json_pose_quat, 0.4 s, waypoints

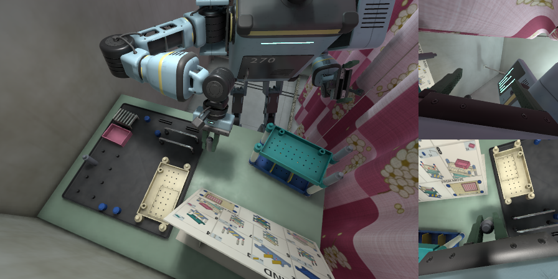R 473 -255 175, 40 -14 -91, -31 -95 1, 21. L 252 223 224, 55 -24 80, -81 9 58, 110. Base. Camera 741 -231 741, -46 -4 -89, -2 100 -3
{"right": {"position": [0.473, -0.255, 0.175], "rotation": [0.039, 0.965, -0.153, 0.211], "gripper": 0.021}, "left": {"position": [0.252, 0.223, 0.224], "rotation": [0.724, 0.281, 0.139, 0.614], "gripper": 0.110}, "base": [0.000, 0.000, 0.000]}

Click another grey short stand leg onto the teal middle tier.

{"right": {"position": [0.466, -0.157, 0.201], "rotation": [0.038, 0.965, -0.149, 0.211], "gripper": 0.000}, "left": {"rotation": [0.724, 0.282, 0.139, 0.614]}}
